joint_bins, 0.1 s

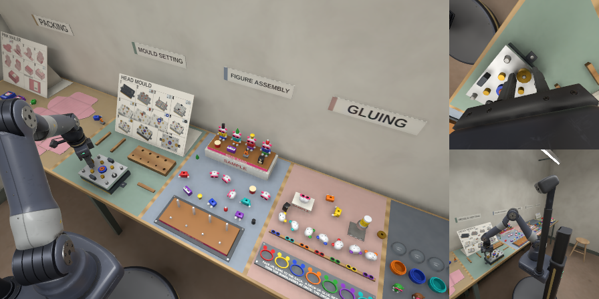R joints -40 45 82 0 53 -110, 435 313 872, 0 0 -100, 50 86 0, 37. Torso joints 491. Base. Camera 48 -525 1736, 61 29 -74, 43 -90 0

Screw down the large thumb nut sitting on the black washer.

128 128 127 128 129 84 85 128 128 128 128
